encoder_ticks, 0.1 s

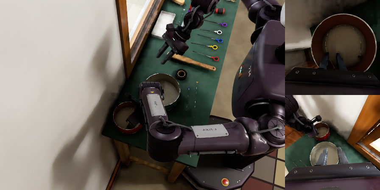R joints 74 64 -66 135 -63 -14 -70, 450 -90 235, 47 48 -74, 71 -70 0, 30. L joints 98 24 -126 99 -64 -20 -42, 518 164 29, 33 21 -92, -38 -86 -34, 22. Torso joints 697. Camera 355 539 1103, 13 -45 -89, -96 -27 -1
2894,2778,1302,3586,1333,1888,1251,30,3166,2323,619,3175,1324,1822,1575,22,697

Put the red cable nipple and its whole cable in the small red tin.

2894,2778,1302,3587,1333,1888,1251,30,3160,2285,639,3088,1266,1951,1526,22,697
